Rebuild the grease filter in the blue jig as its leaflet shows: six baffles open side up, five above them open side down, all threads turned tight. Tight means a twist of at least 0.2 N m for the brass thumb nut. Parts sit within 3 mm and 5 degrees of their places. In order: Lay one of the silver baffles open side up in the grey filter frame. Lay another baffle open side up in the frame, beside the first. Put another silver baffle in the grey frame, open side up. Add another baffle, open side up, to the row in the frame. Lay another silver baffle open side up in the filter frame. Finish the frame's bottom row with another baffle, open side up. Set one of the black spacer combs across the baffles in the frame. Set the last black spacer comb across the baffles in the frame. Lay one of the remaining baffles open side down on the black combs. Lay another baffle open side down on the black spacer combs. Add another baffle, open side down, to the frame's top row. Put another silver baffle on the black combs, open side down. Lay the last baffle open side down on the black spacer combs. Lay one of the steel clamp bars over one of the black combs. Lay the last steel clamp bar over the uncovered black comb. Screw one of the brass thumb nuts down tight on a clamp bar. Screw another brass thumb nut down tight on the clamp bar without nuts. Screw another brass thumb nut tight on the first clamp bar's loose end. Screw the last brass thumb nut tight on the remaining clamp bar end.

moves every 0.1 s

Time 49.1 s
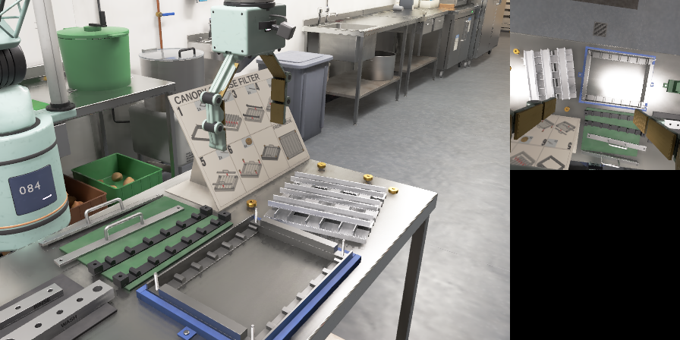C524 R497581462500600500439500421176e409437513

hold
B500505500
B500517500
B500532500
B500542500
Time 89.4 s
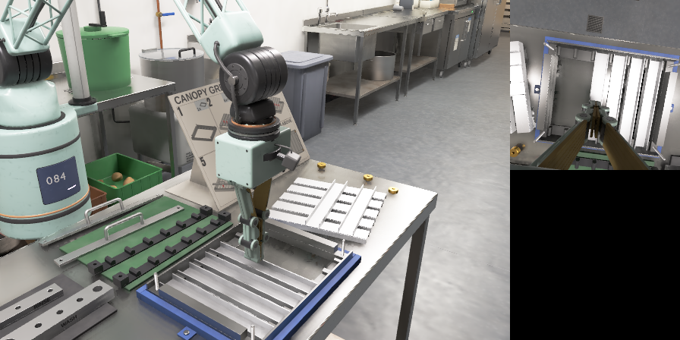C524 R499631438500600500439500420000e433466494

R508467510500494500500
R511474515500489500500
R513484518500485500500
R514494518501482501500
R514498519501481501500
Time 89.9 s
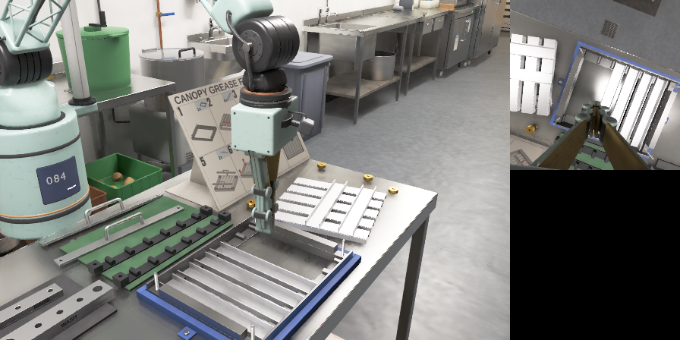C524 R505619446500600500461500408000e432460502

R515500519501481500500
R514500520500481500500
R514500519500481500500
R515500520500481500500
R515500519501482500500
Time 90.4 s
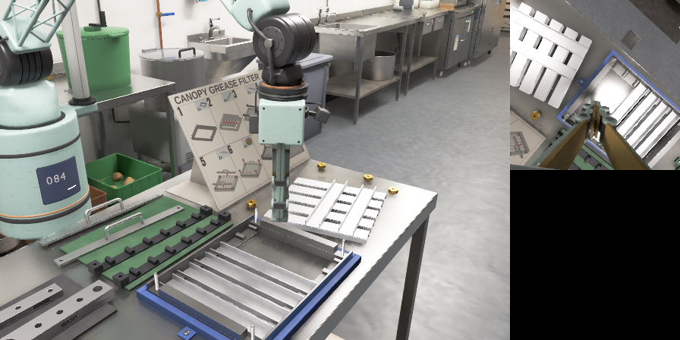C524 R513619456499600500494499400000e437460507

R514500519501482499500
R514500519501481499500
R514499519500481499500
R515500520500481500500
R515501520500482500500
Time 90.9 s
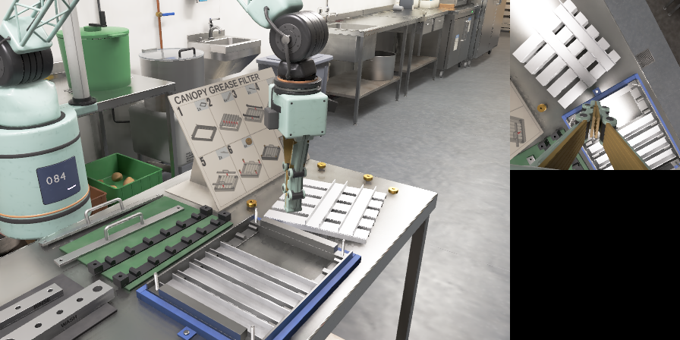C524 R520619466500600500529500404000e441461513

R515500519500482500500
R515499519501481500500
R514499519501481500500
R514501519501482499500
R514501520500482499500
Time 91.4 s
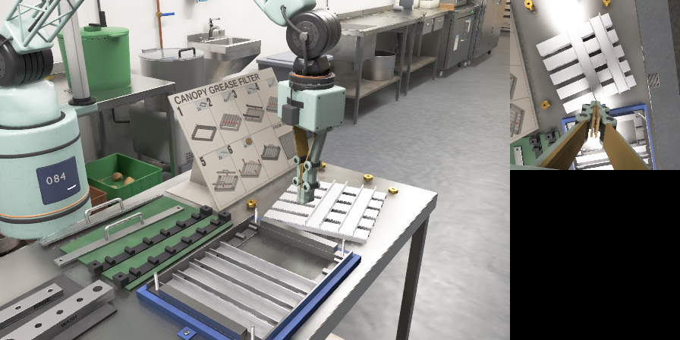C524 R528619476500600500559500419000e445462519

R514500519500481500500
R514500520500481500500
R515500519501482500500
R515500519501482499500
R515501519500481499500
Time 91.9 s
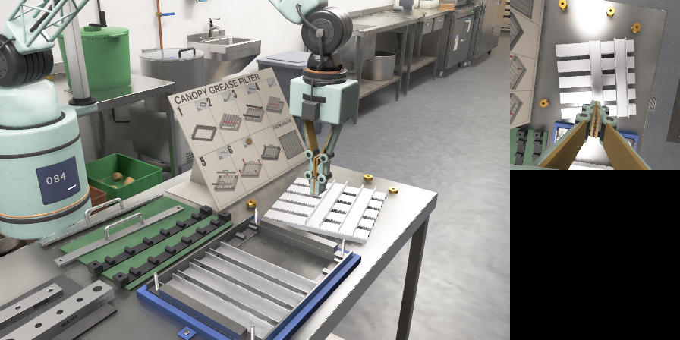C524 R536619486500600500583500444000e450464525

R515504521500484499500
R516508522500488500500
R513511518501492500500
R508511511
R503508503
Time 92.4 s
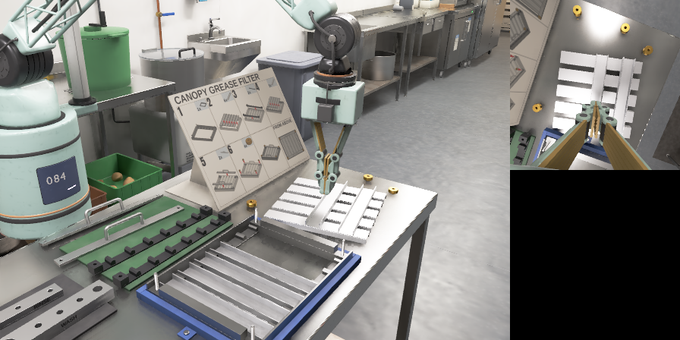C524 R542624494499600500591501458000e455467530

hold
hold
hold
hold
R500508500
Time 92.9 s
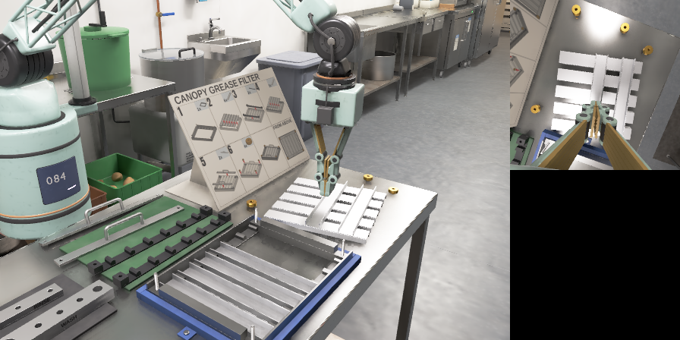C524 R542624495500600500591500458000e455468529

R500515501
R500519501
R500515500
R500510500
R501508500
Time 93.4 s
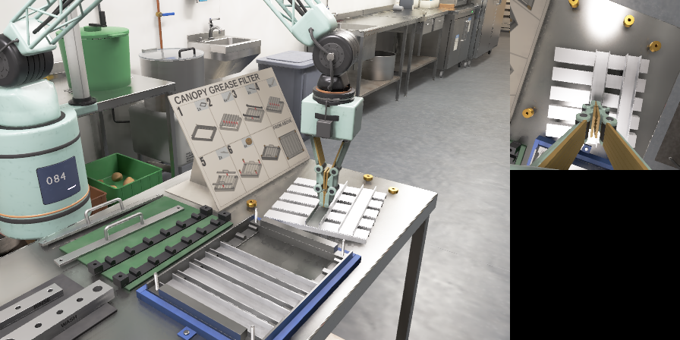C524 R542632495500600500591501458000e458472528

R500504500
hold
hold
hold
R500500500499500500512
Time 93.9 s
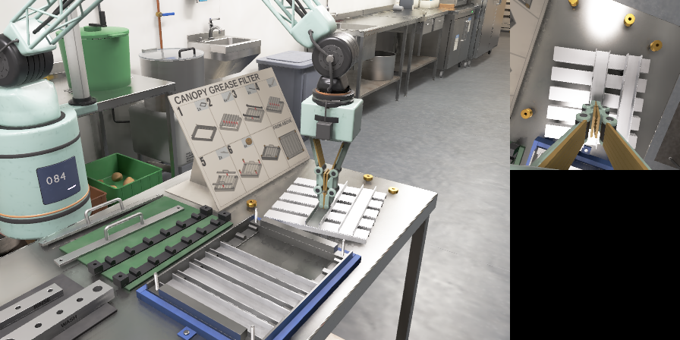C524 R542633495500600500591500458000e458472528

hold
R500500501500500500500
hold
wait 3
R500499500
R500496500
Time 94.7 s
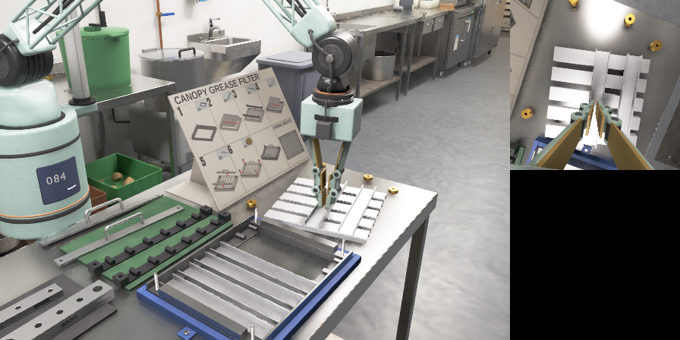C524 R542633495500600500591500458011e458472528

R500487499
R499478498
R496472495500503500500
R494472491500508500500
R491479487500513501500
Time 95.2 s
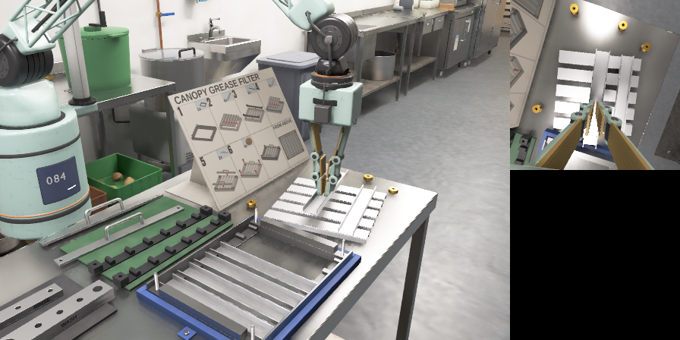C524 R540622493500600500588499453011e453466529

R489487485500517501500
R488493484500519501500
R488496484500519501500
R488499484500519501500
R487500483500519501500
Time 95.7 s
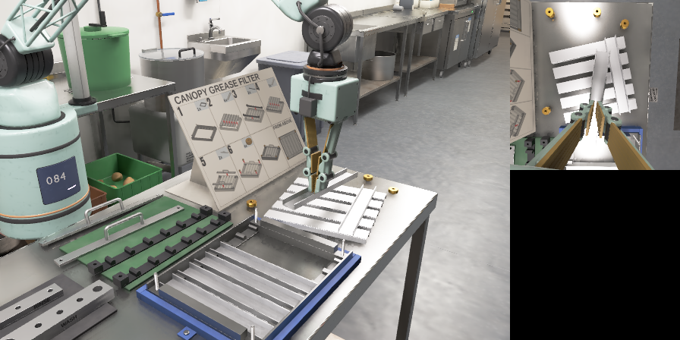C524 R534618485499600500568500427011e449463525

R487500483500518501500
R488500484500518501500
R488500484500519501500
R487499483500519501500
R487499483500519501500
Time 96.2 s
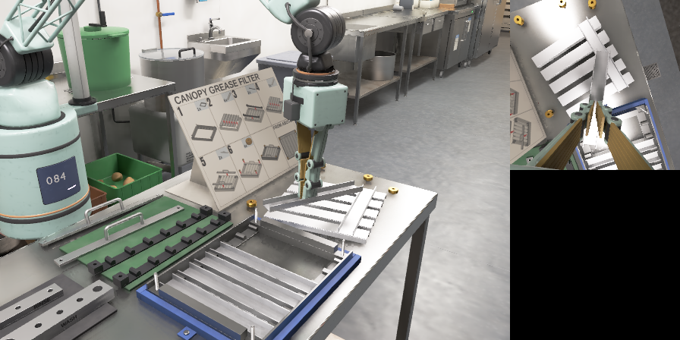C524 R528618477498600501542501409011e446462519

R488500484500518501500
R488500484499518501500
R488499484499519500500
R488499483499519500500
R487499483500518501500
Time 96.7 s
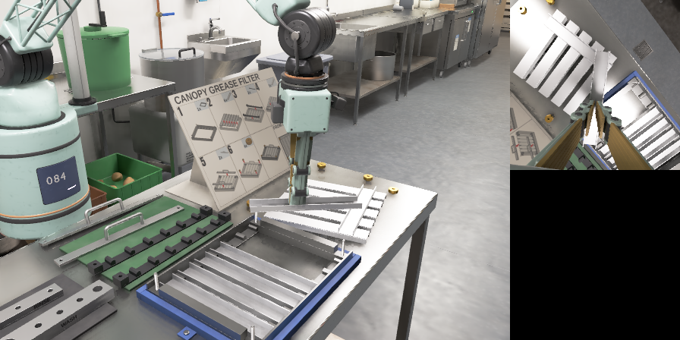C524 R521618468498600501506501400011e442461514

R488500484500518501500
R488500484500519501500
R487500483500519501500
R488500483500519501500
R488500484499518501500
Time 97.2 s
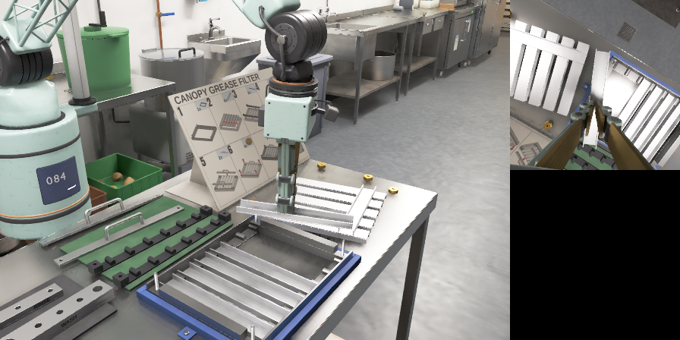C524 R515618459497600502472502404011e439462509

R488499483499518501500
R488502483499519500500
R488504483500518500500
R486509483500515501500
R487515483500510501500
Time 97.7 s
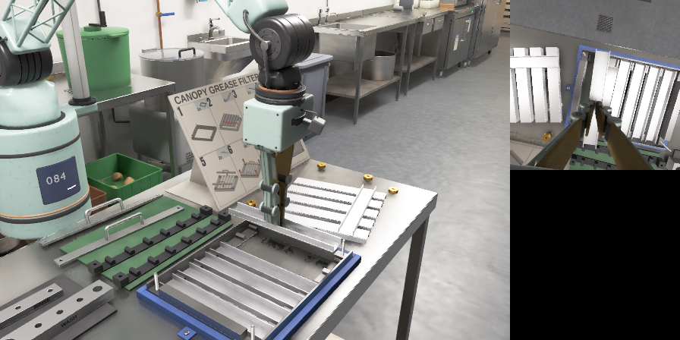C524 R508620450497600503443501418011e436463503

R491517489499505500500
R495514494
R499507499499500500500
R500503500
hold
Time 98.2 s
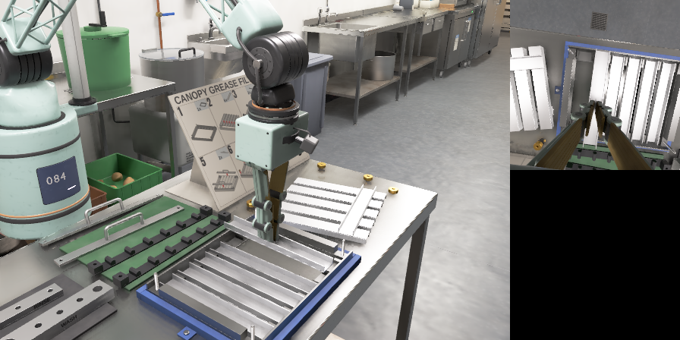C524 R506626447497600503439500421011e436465500

R500499500
hold
hold
hold
R500504500
R500508500
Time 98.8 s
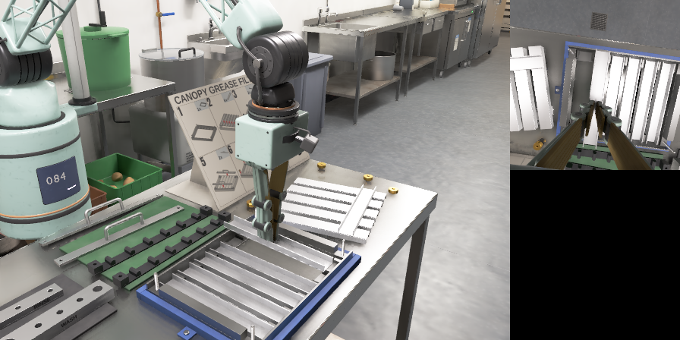C524 R506626447497600502439500421011e436466500

R501509499
R502507498
R502507499
R500509500499500499500
R499511501498500498500
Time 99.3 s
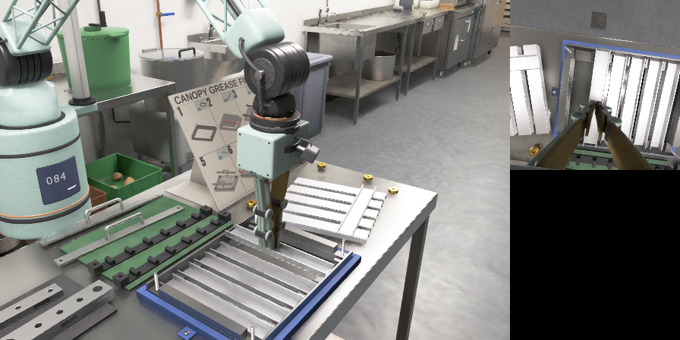C524 R506631447497600502439500421011e438468499

R499511501498500497500
R500511500
R499508500499500499500
hold
hold
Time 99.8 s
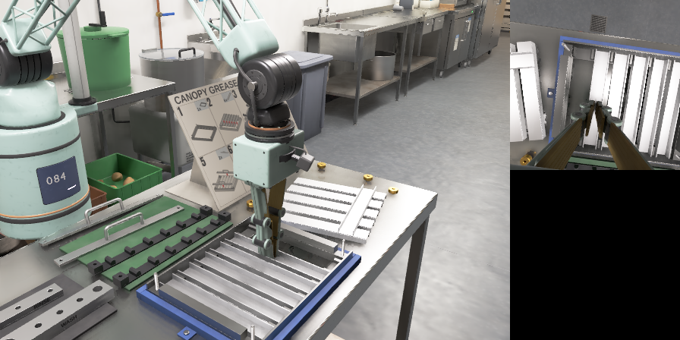C524 R506635447500600500439500421011e438469498

hold
hold
R500500500500500500494
R500500500500500500494
R500500500500500500494
R500499500500500500495
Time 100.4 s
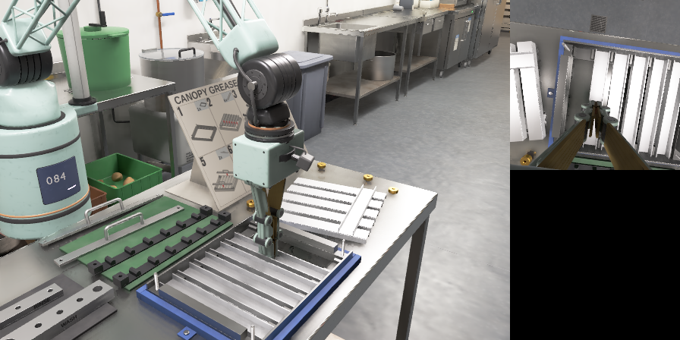C524 R506635447500600500439500421001e438469499

R500493500
R501481500
R503470502500498500500
R507467506500494500500
R512473509500490500500
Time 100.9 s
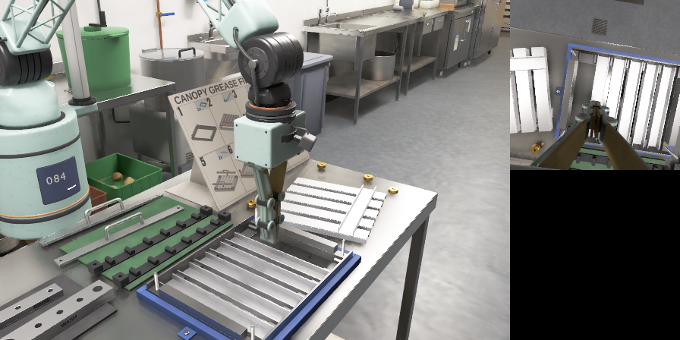C524 R507625448501600500442500418000e435463502

R515483512500485501500
R517491512501482501500
R518496514501481500500
R518498513500482500500
R517500514500482500500
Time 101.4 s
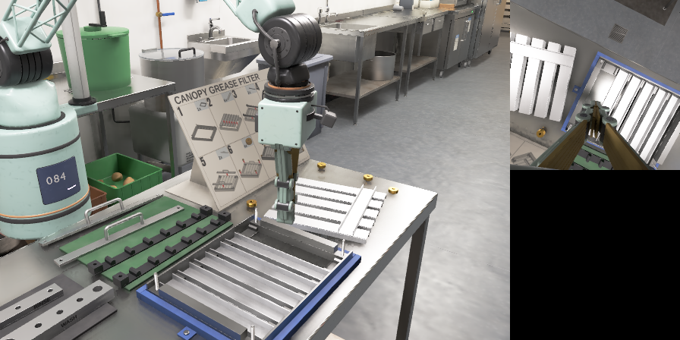C524 R516619454500600500469500405000e439463507

R518500514500481500500
R518500513500481500500
R518501514500481499500
R518501514501482499500
R518500514501482500500
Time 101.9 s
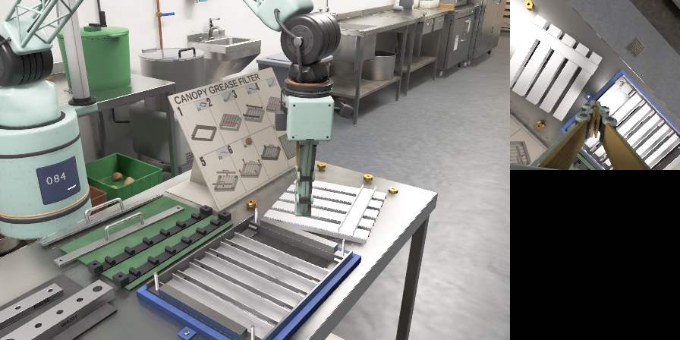C524 R525619462500600500503500400000e444465511

R518500513500482500500
R518500514500481499500
R518499514500481499500
R518500514500481499500
R518501514500482500500
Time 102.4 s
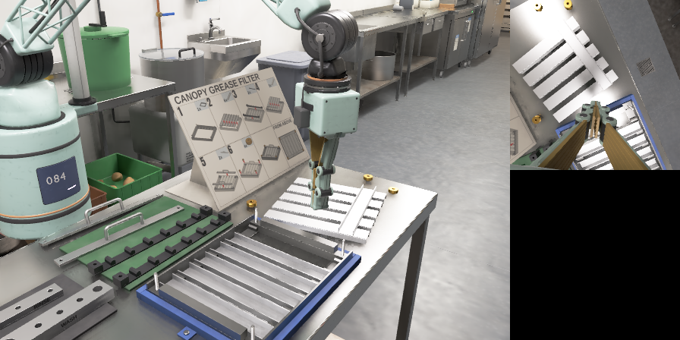C524 R535619468500600500537500407000e449468515

R518500514500482500500
R518501513500482499500
R518500514500481499500
R518500514500481499500
R519500514500481500500
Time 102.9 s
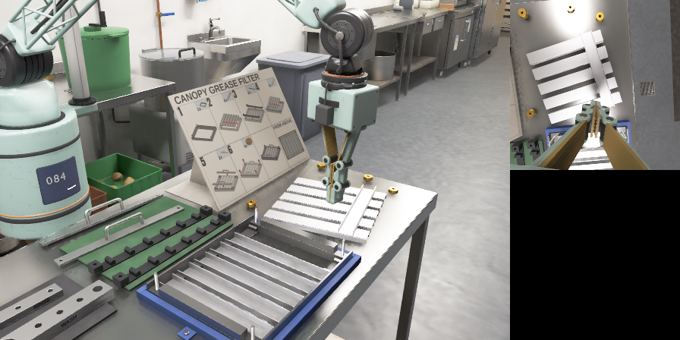C524 R544619476500600500566500425000e454472520

R517500513501482500500
R518501514501482499500
R518501514500482499500
R519503514500483499500
R521507516500486500500
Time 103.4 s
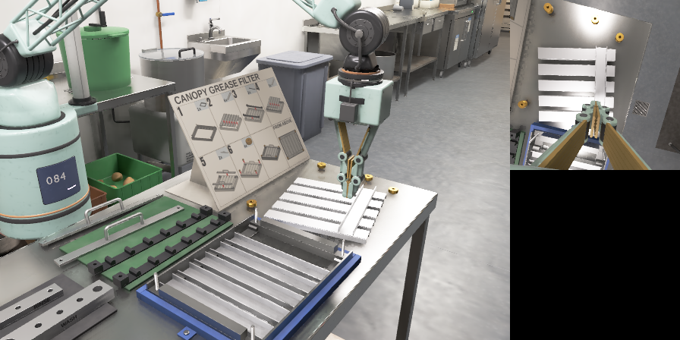C524 R554620483500600500587500450000e460477524

R518511514500491500500
R511512509500496499500
R504509503
R501505500
hold
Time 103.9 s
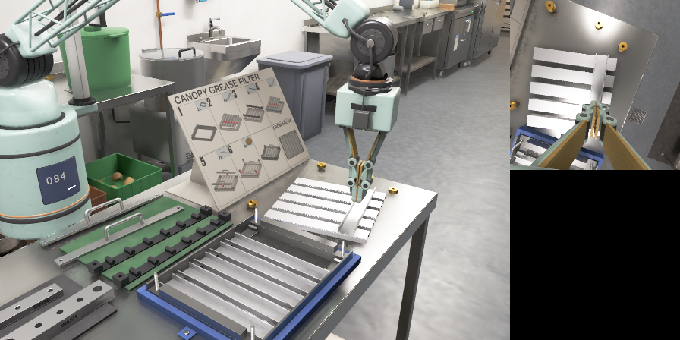C524 R559624487500600500591500458000e464482526

R500499500
hold
hold
hold
R500508500
R500516500
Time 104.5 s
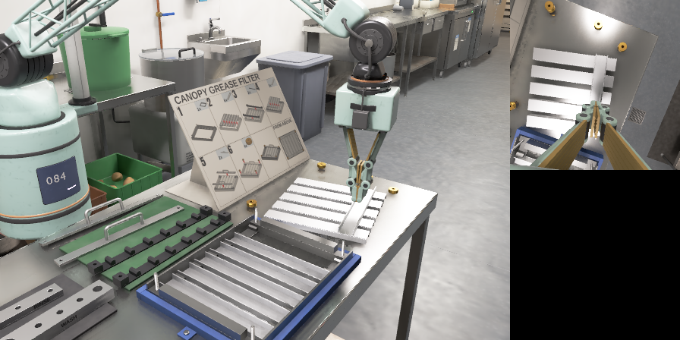C524 R559625487500600500591500458000e464482525

R500519500
R500514500
R500510500
R500509500
R500505500
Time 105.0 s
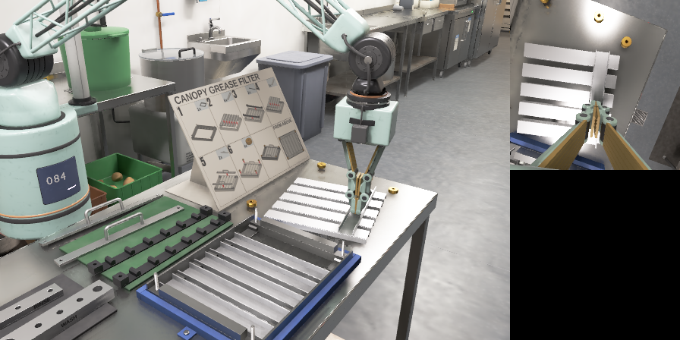C524 R559633487500600500591500458000e466486525

hold
hold
R500500500500500500512
hold
hold
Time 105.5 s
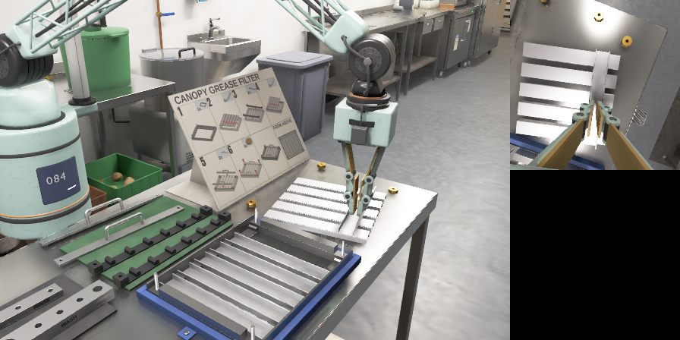C524 R559633487500600500591500458011e466486525

hold
hold
R500499500
R500496500
R500486500
R499477499
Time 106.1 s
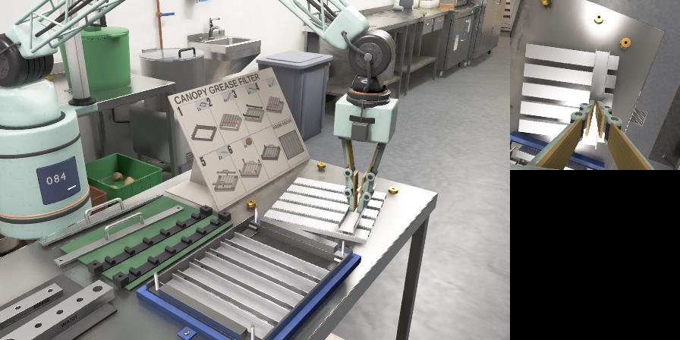C524 R559629487500600500591500458011e465485525

R495472497500504500500
R491474494500509501500
R488480492500514501500
R486487491500517501500
R485493490500518501500
